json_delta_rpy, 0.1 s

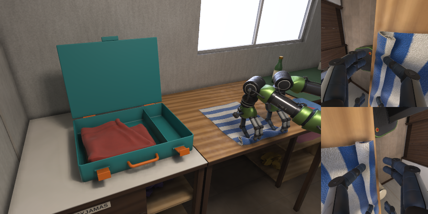R 545 148 39, -46 14 -88, -84 27 48, 39, tips 0 -29 145, 12 27 147, -12 27 147. L 597 308 41, -46 15 -88, 83 -27 -48, 39, tips 0 29 146, 12 -27 147, -12 -27 147. Base. Camera 252 1156 620, 68 -58 -46, -65 -76 -1

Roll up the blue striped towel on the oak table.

{"right": {"position": {"x": -2.6, "y": 1.0, "z": -0.5}, "rotation": {"roll": -0.7, "pitch": -1.6, "yaw": 0.1}, "grip": 0.34}, "left": {"position": {"x": -3.0, "y": 0.2, "z": -0.3}, "rotation": {"roll": -1.2, "pitch": -1.9, "yaw": 0.5}, "grip": 0.36}}
